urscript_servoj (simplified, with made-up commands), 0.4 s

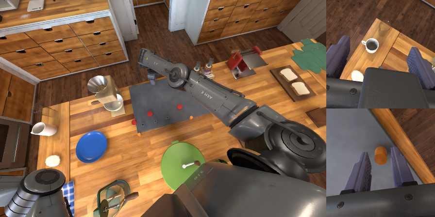R joints 77 7 -132 17 -60 36 -106, 652 -305 960, 0 0 -100, 64 -77 0, 34. L joints 63 10 22 83 10 -104 -33, 685 472 1423, 71 0 -70, 0 -100 0, 94. Torso joints 582. Base. Head -39 69. Camera 203 -35 1689, 28 -23 -93, -63 -77 0
right: servoj([1.3471, 0.1263, -2.3121, 0.2922, -1.0477, 0.6293, -1.8429])
right: rq_move(164)
left: servoj([1.1076, 0.1796, 0.3771, 1.4465, 0.1708, -1.8111, -0.5787])
left: rq_move(0)
set_torso([0.582])
set_base([0.000, 0.000, 0.0000])
set_head([-0.6862, 1.1998])

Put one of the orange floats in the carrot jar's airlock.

right: rq_move(210)
set_base([0.000, 0.000, -0.0001])
